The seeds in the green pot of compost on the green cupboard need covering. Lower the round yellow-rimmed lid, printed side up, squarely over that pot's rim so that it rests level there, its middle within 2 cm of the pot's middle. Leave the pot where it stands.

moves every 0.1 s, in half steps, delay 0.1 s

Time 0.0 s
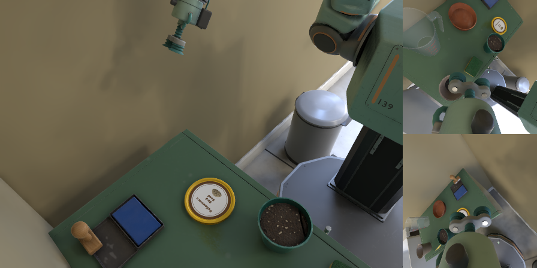C550 R480591379459576449462536585040e564523386 L571601262458588524528488595040e668547263

hold
Re505494515
Re513484537
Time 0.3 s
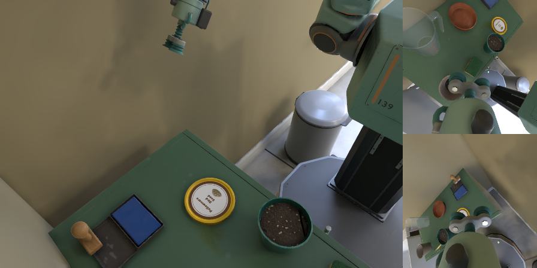C550 R480591379459576450462536585040e564522387 L571601262458588524528487595040e668547263

Re518480554
Re516484553
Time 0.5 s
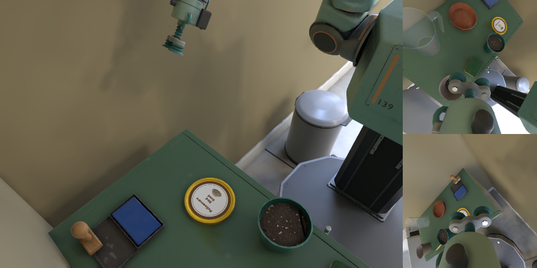C550 R480591379459576449462536585040e565521390 L571601262458588524528487595040e668547263

R497506489503500499500
R493516468505500499500e492510466
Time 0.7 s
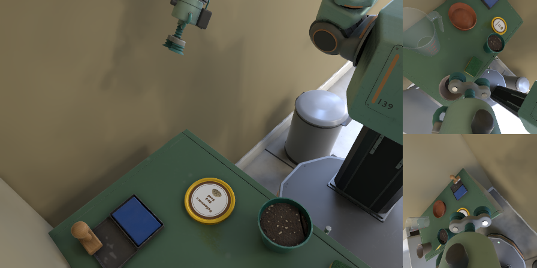C550 R480591379459576449462536585040e566519395 L571601263458588524528488595040e668547263

R493530443510500499500e488522429
R496542422514500496500e492530417
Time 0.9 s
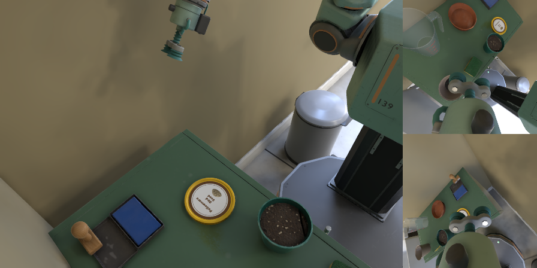C550 R479595373460578453462533586040e565521388 L571601263458588524528488595040e668547263

R503550414515500495500e501532425
R513552413515500495500e510524450
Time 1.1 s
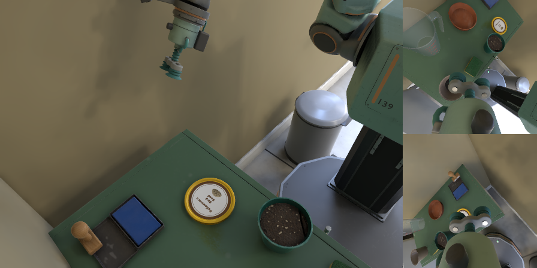C550 R479600364462582457462528588040e565525380 L571601262458588524528487595040e668547263

R521554415516500496500e515510474
R528554419516500496500e512504486
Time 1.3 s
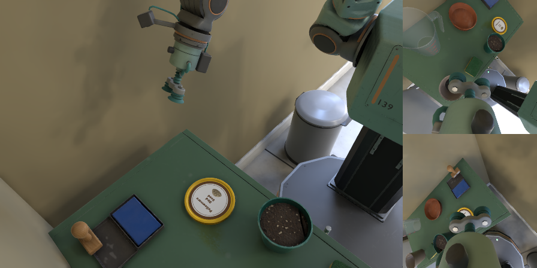C550 R481606355464585463463524590040e566526377 L571601262458588524528487595040e668547263

R534558425515500495500e506504490
R538564430515500495500e499506490
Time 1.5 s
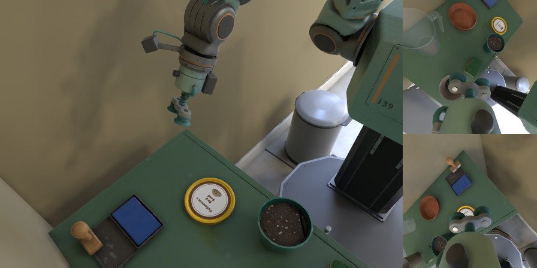C550 R485613347465588468463519591040e567527375 L571601263458588524528488595040e668547263

R538570437516500496500e487508490
R536576445516500496500e475510488
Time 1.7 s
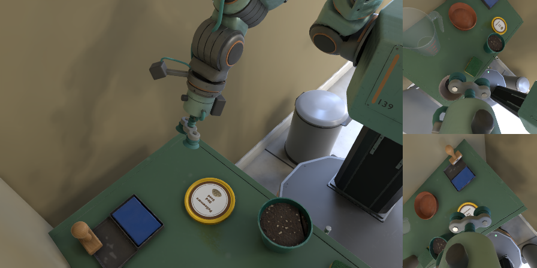C550 R489620340467591473464514592040e566528374 L571601262458588524528487595040e668547263

R532584456515500495500e461516484
R530592464515500495500e447522479
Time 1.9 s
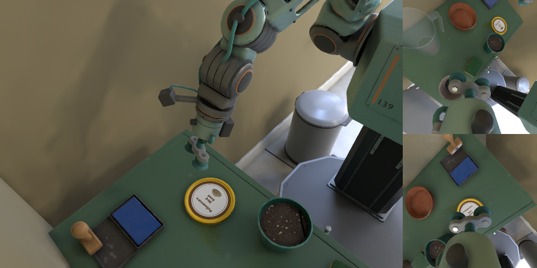C550 R492627336468592478464510593040e564528373 L571601262458588524528488595040e668547263

R522590473515500495500e450530471
R513584485514500496500e459536463
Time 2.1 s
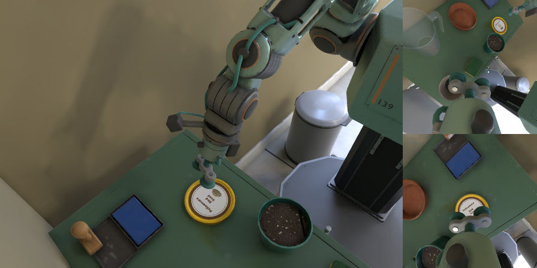C550 R495639332471594484464504593040e556533369 L571601262458588524528488595040e668547263

R507570492510500499500e460532473
R504550498505500499500e465522485
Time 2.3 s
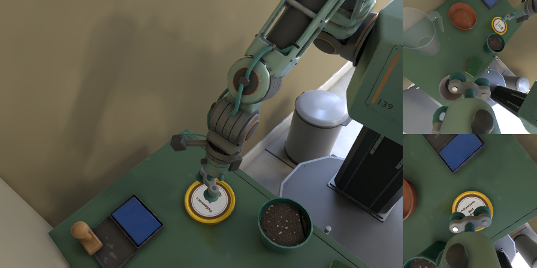C550 R496647330471595488464501593040e551536366 L571601262458588524528487595040e668547263

R502528501e482514492
Re495506497
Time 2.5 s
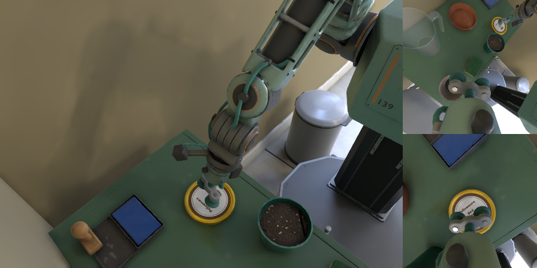C550 R496650330472595489464500593040e549537365 L571601262458588524528487595040e668547263

R500502500
hold
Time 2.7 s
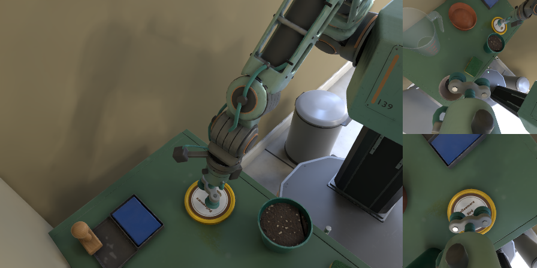C550 R496651331472595489464500593040e549538365 L571601262458588524528487595040e668547263

R500500500500500500460
R500502500
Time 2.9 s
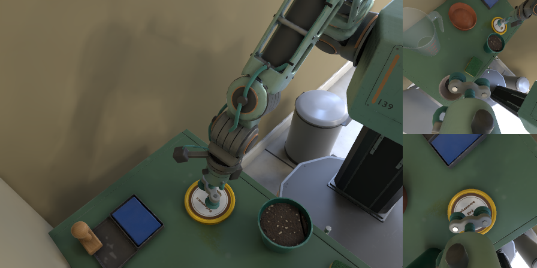C550 R496651330472595489464500593040e549538365 L571601262458588524528487595040e668547263

R500506500
R500510500
